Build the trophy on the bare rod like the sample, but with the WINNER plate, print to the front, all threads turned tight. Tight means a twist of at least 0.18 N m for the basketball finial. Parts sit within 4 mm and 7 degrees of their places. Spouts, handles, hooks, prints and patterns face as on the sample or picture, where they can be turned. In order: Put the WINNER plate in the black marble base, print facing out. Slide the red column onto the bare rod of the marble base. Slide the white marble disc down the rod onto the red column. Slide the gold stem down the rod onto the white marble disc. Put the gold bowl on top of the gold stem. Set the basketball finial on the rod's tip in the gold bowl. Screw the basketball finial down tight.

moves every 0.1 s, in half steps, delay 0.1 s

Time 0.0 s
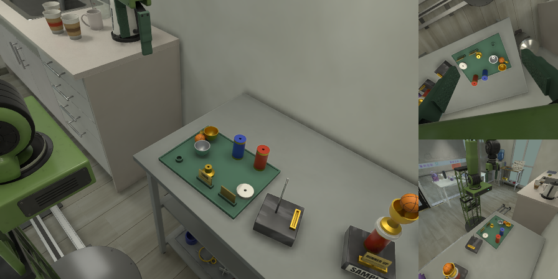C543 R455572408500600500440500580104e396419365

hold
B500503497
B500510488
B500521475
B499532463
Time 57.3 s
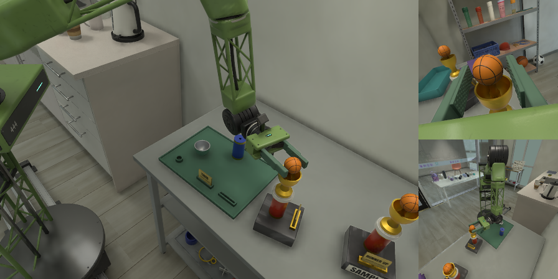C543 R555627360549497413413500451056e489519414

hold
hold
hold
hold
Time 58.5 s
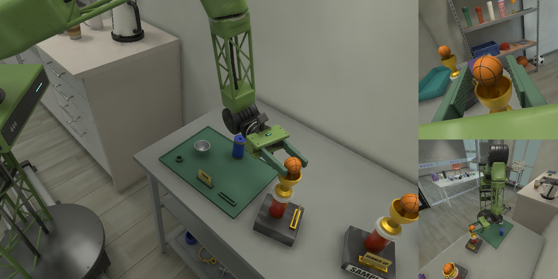C543 R555627360549497413413500451056e489518414

hold
R502502501505500504500
R502504501510498510500
R500502500519496515500
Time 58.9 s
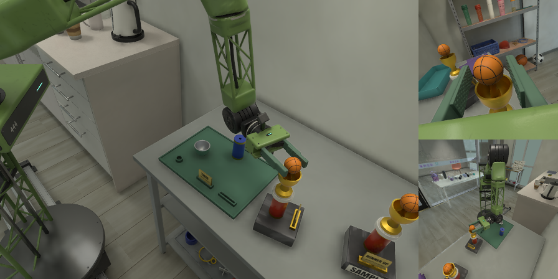C543 R555627361549502413413498451056e488516414

R500504500524496519500
R499504502527494521500
R500508503528494522500
R500506500528494522500
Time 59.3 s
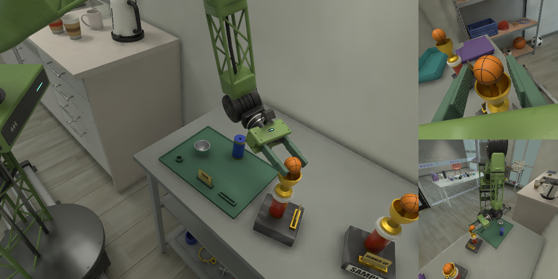C543 R555628361550526418416495447056e482504412

R499506502528494522500
R499506502528494522500
R500504503528494522500
R499506504530494524500
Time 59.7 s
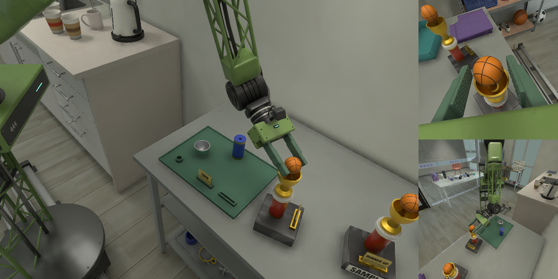C543 R555630361547551428419492442056e475493407

R498506503530494524500
R496504502529494521500
R498504503529494521500
R496504505527494521500
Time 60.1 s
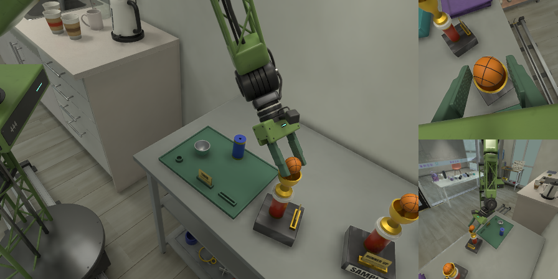C543 R555631362540572444423492436056e469486401

R499504504525496520500
R499502504524496519500
R498502503520494516500
R498502503519496515500
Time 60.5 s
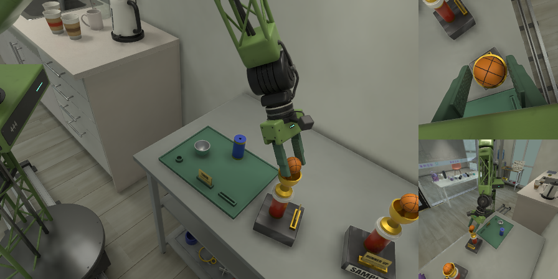C543 R554631363530586459427493432056e467483396

R498504503517496514500
R498504503517496514500
R496502502519496515500
R498502503519496515500
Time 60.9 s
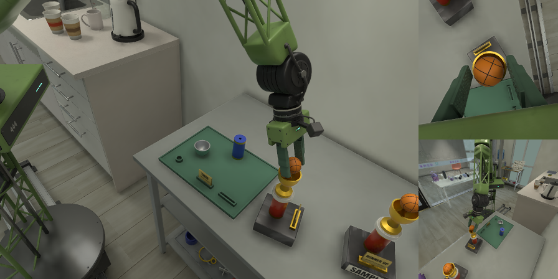C543 R554632363522593471429495429056e467484391

R496502505520496516500
R496502505524496519500
R496502505524494519500
R496502505524494519500
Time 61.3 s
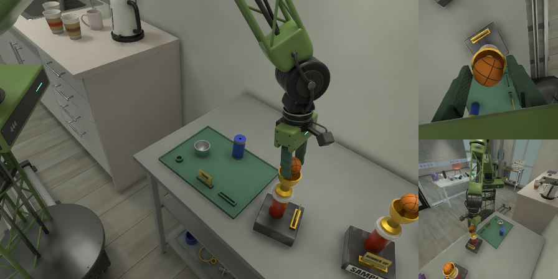C543 R553632364509599488433497426056e468486386

R496500505520496516500
R498500503517496511495
R499500504509478507500
R499500502503452502483
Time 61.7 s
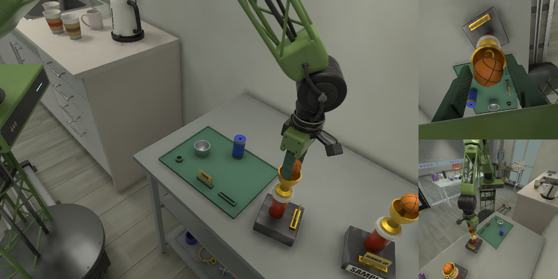C543 R553632365500600500440500420051e470489382

R500500500502454501500
R500500500500474500500
R502498501500512500500
R500500500500554500500
